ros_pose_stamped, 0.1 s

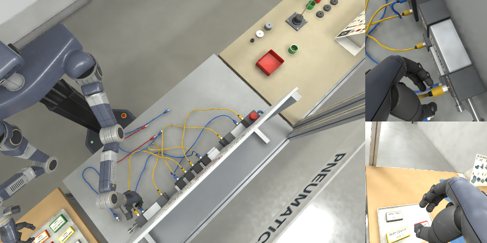R 408 -456 1101, 33 8 -94, 77 -60 22, 28, tips 15 25 124, 24 68 125, 6 68 125, -10 40 66, -21 39 60. L 639 -65 1027, 39 -46 -80, 0 -86 50, 26, tips 13 -26 125, 25 -68 125, 6 -67 125, -10 -41 60, -22 -40 55. Base. Camera 676 224 2173, -17 16 -97, 67 74 0
right_pose: {position: {x: 0.4077, y: -0.4560, z: 1.1014}, orientation: {x: 0.880, y: 0.443, z: 0.166, w: 0.039}}
right_gripper: {position: 0.0279}
right_thumb: {thumb_x: 0.0153, thumb_y: 0.0253, thumb_z: 0.1241}
right_index: {index_x: 0.0236, index_y: 0.0682, index_z: 0.1253}
right_middle: {middle_x: 0.0062, middle_y: 0.0683, middle_z: 0.1252}
right_ring: {ring_x: -0.0101, ring_y: 0.0399, ring_z: 0.0661}
right_little: {little_x: -0.0210, little_y: 0.0394, little_z: 0.0595}
left_pose: {position: {x: 0.6388, y: -0.0650, z: 1.0268}, orientation: {x: 0.946, y: 0.051, z: 0.193, w: 0.255}}
left_gripper: {position: 0.0263}
left_thumb: {thumb_x: 0.0133, thumb_y: -0.0260, thumb_z: 0.1245}
left_index: {index_x: 0.0246, index_y: -0.0677, index_z: 0.1249}
left_middle: {middle_x: 0.0058, middle_y: -0.0669, middle_z: 0.1253}
left_ring: {ring_x: -0.0098, ring_y: -0.0414, ring_z: 0.0602}
left_little: {little_x: -0.0219, little_y: -0.0396, little_z: 0.0550}
base: {forward: 0.0000, left: 0.0000, turn_left: 0.000}

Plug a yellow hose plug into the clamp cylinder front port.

right_pose: {position: {x: 0.4091, y: -0.4559, z: 1.1008}, orientation: {x: 0.880, y: 0.443, z: 0.165, w: 0.039}}
right_gripper: {position: 0.0281}
right_thumb: {thumb_x: 0.0153, thumb_y: 0.0251, thumb_z: 0.1242}
right_index: {index_x: 0.0235, index_y: 0.0686, index_z: 0.1252}
right_middle: {middle_x: 0.0063, middle_y: 0.0682, middle_z: 0.1251}
right_ring: {ring_x: -0.0102, ring_y: 0.0398, ring_z: 0.0660}
right_little: {little_x: -0.0207, little_y: 0.0394, little_z: 0.0597}
left_pose: {position: {x: 0.6401, y: -0.0650, z: 1.0261}, orientation: {x: 0.946, y: 0.051, z: 0.192, w: 0.255}}
left_gripper: {position: 0.0251}
left_thumb: {thumb_x: 0.0143, thumb_y: -0.0261, thumb_z: 0.1245}
left_index: {index_x: 0.0239, index_y: -0.0667, index_z: 0.1255}
left_middle: {middle_x: 0.0061, middle_y: -0.0670, middle_z: 0.1253}
left_ring: {ring_x: -0.0099, ring_y: -0.0394, ring_z: 0.0642}
left_little: {little_x: -0.0209, little_y: -0.0396, little_z: 0.0571}
base: {forward: 0.0001, left: 0.0000, turn_left: 0.000}
